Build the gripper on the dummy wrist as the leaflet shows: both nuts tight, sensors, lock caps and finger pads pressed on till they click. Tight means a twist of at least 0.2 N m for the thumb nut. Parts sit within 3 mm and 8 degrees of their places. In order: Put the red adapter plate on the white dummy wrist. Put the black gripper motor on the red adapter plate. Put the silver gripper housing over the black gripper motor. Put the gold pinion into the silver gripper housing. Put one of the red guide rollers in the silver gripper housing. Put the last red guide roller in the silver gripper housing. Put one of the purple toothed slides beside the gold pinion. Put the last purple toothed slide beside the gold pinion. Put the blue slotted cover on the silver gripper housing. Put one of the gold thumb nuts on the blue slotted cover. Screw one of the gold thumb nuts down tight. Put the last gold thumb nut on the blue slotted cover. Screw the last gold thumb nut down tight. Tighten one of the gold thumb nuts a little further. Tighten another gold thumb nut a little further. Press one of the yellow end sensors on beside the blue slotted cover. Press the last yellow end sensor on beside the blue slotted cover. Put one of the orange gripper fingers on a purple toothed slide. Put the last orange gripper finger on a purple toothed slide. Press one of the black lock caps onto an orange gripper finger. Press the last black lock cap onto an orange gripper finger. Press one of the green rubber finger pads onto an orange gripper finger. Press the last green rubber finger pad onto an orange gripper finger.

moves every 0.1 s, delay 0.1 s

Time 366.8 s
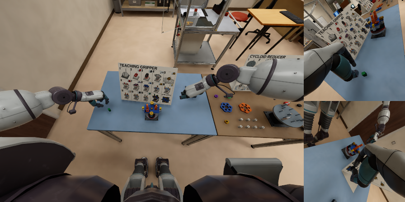C560 R552634336491594533404501473001t524542634i527570636m509555579e666541271 L415659334506600505422507438008t522462653i524422654m509446591e331553239 E500560

R443495485501507501500e482503539
R442497487501508500500
R442500487500508500500
R442500488500508501500
R442501488501508501500
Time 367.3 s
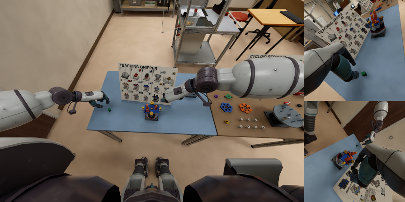C560 R520632327496594534401501487001t524542634i527570636m509555579e654547293 L415659334506600504422507438013t522466653i523418655m508446593e331553238 E500560

R443503488501508501500
R446511489501508501500
R452522491501507501500e457546532
R467532494501507500500e467544517
R483537497501506500500e481539503
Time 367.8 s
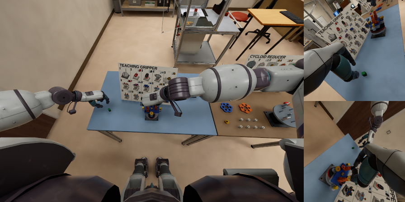C560 R496638322499594534400500499001t524542634i527570636m509555579e633568311 L415659333506600504422507438013t522466653i523418655m508446593e332553238 E500560

R495534498501504500500
R501528498
R502516500501501500500
Rt501505498i501496498
Rt501504499i501497499m500500501
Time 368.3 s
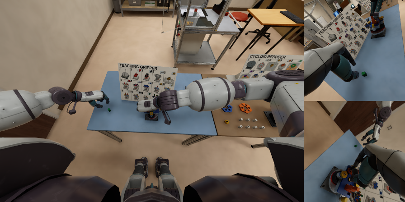C560 R494650322502594535400500504001t524542634i527570636m509555579e631578309 L415659334506600505422507438013t522466653i523418655m508446593e331553238 E500560

Rm500500503
Rm500499504
Rt500503498
hold
hold
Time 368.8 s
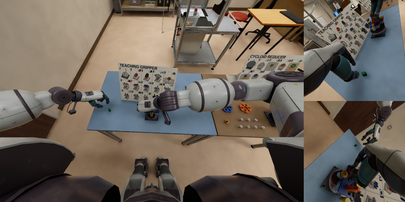C560 R494651322502594535400500504000t524542634i528570636m509555583e631578309 L415659334506600504422507438013t522466653i523418655m508446593e331553238 E500560

hold
R500501503499500501500
R501501505498500501500
R501501506
R501502504
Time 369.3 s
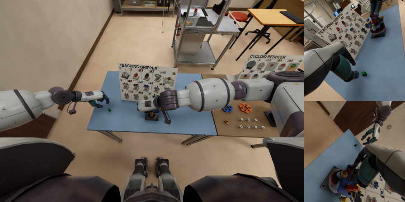C560 R494651323501594533400499505000t524542634i528570636m509554583e631577309 L415659334506600504422507438013t522466653i523418655m508446593e331553238 E500560

R500504502499500500500
hold
R500503500
hold
R500503500
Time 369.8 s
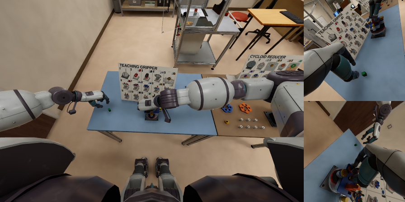C560 R494653324501595532400499505000t524542634i528570636m509554583e631577309 L415659334506600504422507438013t522466653i523418655m508446593e331553238 E500560

R500503500
R500504500
R500504500t500504498i500496498m500500501
R500503500
R500503500t501505498m500501499
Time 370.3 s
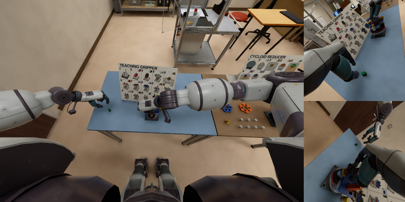C560 R494654324501594533400499505000t524542634i527570636m509554583e631578309 L415659334506600504422507438013t522466653i523418655m508446593e331553238 E500560

Rt501506497i501495497m500501497
R500503500i501494497
R500503500t501507497m500500498
R500500500t502507497m500500499
hold
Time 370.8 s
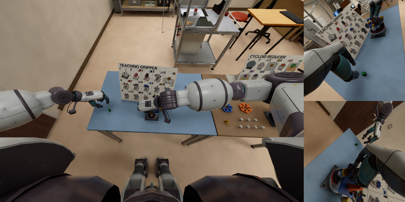C560 R494654324501594533400499504001t523541634i527570635m509556579e631578309 L415659334506600504422507438013t522466653i523418655m508446593e331553238 E500560

hold
hold
hold
hold
R501501500t501506498i501495498m500500499
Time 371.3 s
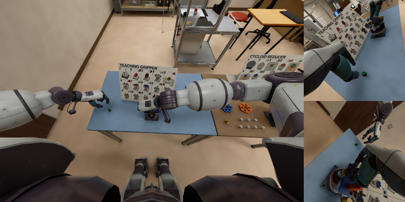C560 R494654324501595533400499505001t524541634i527570636m509556579e631578309 L415659334506600504422507438013t522466653i523418655m508446593e331553238 E500560

R501502500501500500500t501505498i501496498
hold
R500503500t501506498i501495498m500500501
Rt501506497i501494497m500500501
Rt501507497
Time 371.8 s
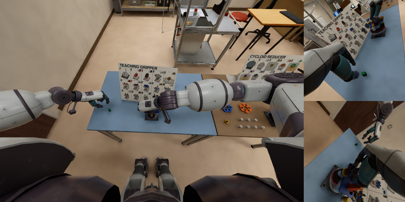C560 R494654324501594534400499504001t524541634i527570636m509556578e631579309 L415659334506600504422507438013t522466653i523418655m508446593e331553238 E500560

hold
hold
R501501501t501503499i501497499 L500509501
R501500501t501500500i500499500 L500519502
Rt500499500i500501500 L501524502
R500500500 L501523502
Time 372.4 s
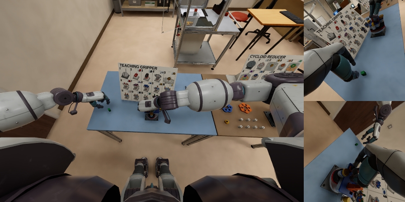C560 R494654324501594534400499504001t524541634i527570636m509556579e631579308 L416665334506600504422507438013t522466653i523418655m508446593e332557240 E500560

R500497500t500498500i500502500 L501519501
R500493500 L500516501499500500500
R500486501t500495500i499505500 L500508501
R500481500t500493500i499509500m500499506 L500504500500500500500
R500473500t500496499i499508499m500500507
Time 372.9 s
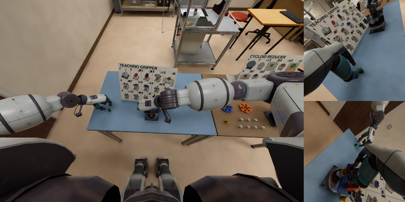C561 R494649324501594534400499504009t524536634i526576636m509555580e632576309 L416672335506600504422507438013t522466653i523418655m508446593e333562241 E500560

R501465501500501500500m500500507
R505456505499505500500t501501500m500500507e506473505
R512452508497510501500m500499506e511470502
R525459517497513501500t500501500m500499505e521471490
R538474524496515501500e530477478
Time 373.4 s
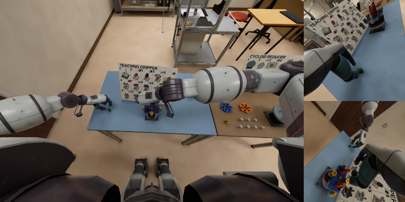C560 R500628327503595531401498516012t524535633i526581635m509554591e637564309 L416672334506600504422507438013t522466653i523418655m508446593e334562241 E500560

R546486530497516501500e534481469
R549496531497516501500e533485466
R550501532497516501500 L500500500
R549501533497516501500
R549501532497516502500
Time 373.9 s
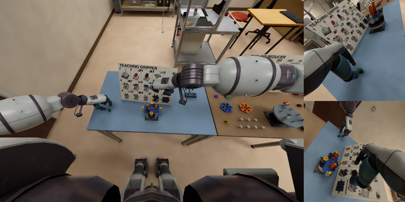C560 R521625341508597524409498540011t524535633i526581635m509554592e653556292 L416672335506600504422507438013t522466653i523418655m508446593e333562241 E500560

R550501532497515502500
R551501532498515502500
R550500532498516502500e515489475
R550500532498516502500e513489478
R550501532498516502500e511491480
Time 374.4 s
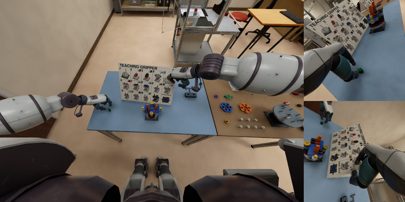C560 R547625357510598517423497564011t524535633i526581635m509554592e662551278 L416672335506600504422507438013t522466653i523418655m508446593e333562241 E500560

R549501532498516502500
R549500532499516502500
R550500532499516502500
R550501531499516502500
R550500532500515503500
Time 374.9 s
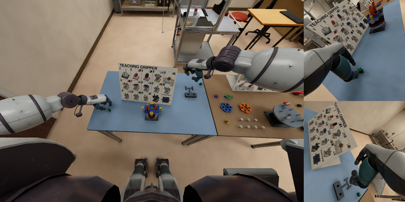C560 R575625375509599510447496585011t524535633i526581635m509554592e666549270 L416672335506600504422507438013t522466653i523418655m508446593e333562241 E500560

R550501531500515503500e503495493
R551501531500516503500
R551500532500516502500
R550502531500516502500
R549505531500516503500
